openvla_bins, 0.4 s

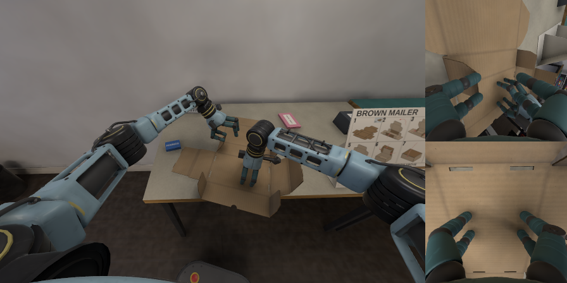R 146 129 620, 0 69 72, -26 69 -67, 78, tips 18 -48 131, 19 47 131, -19 46 131, -19 -47 131. L 78 -24 663, 64 64 42, 72 -31 -62, 52, tips 19 38 120, 19 -30 118, -19 -30 118, -19 38 120. Base. Camera 553, 0 -69 -72

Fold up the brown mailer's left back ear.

128 128 128 128 127 128 180 128 128 127 128 128 128 128 129 127 128 128 128 145 146 140 125 135 121 138 128 128 128 128 128 128 128 124 129 128 128 128 128 128 128
